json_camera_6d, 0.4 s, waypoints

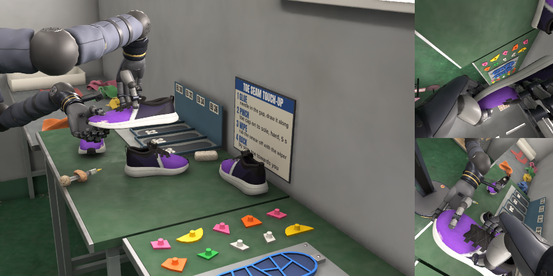R -209 -88 1297, 17 98 5, -46 4 89, 59, tips 16 9 124, 21 84 125, 4 81 125, -12 82 122, -27 96 107. L -277 -43 1257, 62 -8 -78, -17 -99 -4, 23, tips 17 -27 123, 21 -66 125, 4 -64 125, -12 -61 120, -28 -63 109. Base. Camera 1504, 0 -94 -34
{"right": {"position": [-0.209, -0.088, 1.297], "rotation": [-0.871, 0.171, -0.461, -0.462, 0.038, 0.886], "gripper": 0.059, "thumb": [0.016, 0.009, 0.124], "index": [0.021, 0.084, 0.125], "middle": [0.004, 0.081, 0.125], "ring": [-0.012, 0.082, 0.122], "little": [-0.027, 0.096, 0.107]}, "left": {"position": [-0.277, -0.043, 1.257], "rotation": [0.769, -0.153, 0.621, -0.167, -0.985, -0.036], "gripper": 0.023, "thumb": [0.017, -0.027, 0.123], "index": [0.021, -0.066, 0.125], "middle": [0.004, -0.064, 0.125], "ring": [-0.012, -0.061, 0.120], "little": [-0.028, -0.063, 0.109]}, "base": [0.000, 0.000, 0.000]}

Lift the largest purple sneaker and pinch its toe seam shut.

{"right": {"position": [-0.209, -0.088, 1.297], "rotation": [-0.870, 0.171, -0.462, -0.463, 0.038, 0.886], "gripper": 0.095, "thumb": [0.015, -0.006, 0.124], "index": [0.021, 0.101, 0.125], "middle": [0.004, 0.102, 0.125], "ring": [-0.012, 0.101, 0.122], "little": [-0.028, 0.104, 0.102]}, "left": {"position": [-0.277, -0.043, 1.258], "rotation": [0.768, -0.153, 0.622, -0.170, -0.985, -0.033], "gripper": 0.006, "thumb": [0.015, -0.051, 0.115], "index": [0.020, -0.047, 0.118], "middle": [0.004, -0.054, 0.122], "ring": [-0.012, -0.060, 0.121], "little": [-0.028, -0.062, 0.109]}, "base": [0.000, 0.000, 0.001]}
